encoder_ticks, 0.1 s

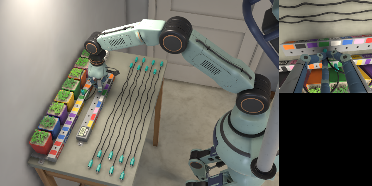R joints 6 44 64 3 61 -62, 619 -53 918, 4 3 -100, 57 82 5, 0, tips 0 -5 143, 9 4 145, -9 4 145. Torso joints 250. Base. Camera 214 810 1909, 16 -65 -74, -97 -23 0
2113,2545,2777,2088,2745,1340,0,0,-5,143,9,4,145,-9,4,145,250,0,0,2048

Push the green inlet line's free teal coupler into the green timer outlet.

2114,2556,2773,2083,2750,1341,17,0,10,133,-18,-10,125,18,-10,125,249,0,0,2048
